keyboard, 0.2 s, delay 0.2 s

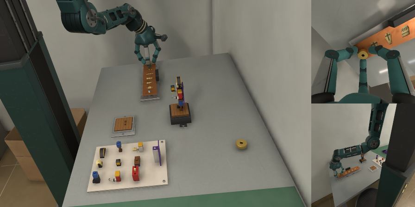R -102 577 1125, 0 100 0, -85 0 -52, 30, tips 0 -24 153, 20 12 153, -20 11 152. Base. Camera 622, -7 58 81, 99 12 0

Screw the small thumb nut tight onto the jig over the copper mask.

> q1 x1
